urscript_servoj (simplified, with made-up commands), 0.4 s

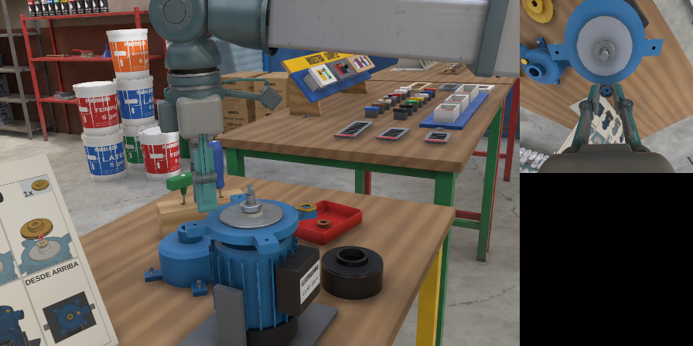R joints -15 96 192 192 0 -96 -30, 863 210 229, 0 0 -100, -70 71 0, 23. Torso joints 613. Base. Camera 490 680 451, 50 -81 -31, -86 -51 -5
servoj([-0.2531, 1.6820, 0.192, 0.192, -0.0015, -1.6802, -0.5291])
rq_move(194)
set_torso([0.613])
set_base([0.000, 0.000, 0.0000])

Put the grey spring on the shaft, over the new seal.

servoj([-0.2207, 1.7324, 0.173, 0.173, -0.0014, -1.7308, -0.5615])
rq_move(202)
set_base([0.000, 0.000, -0.0001])
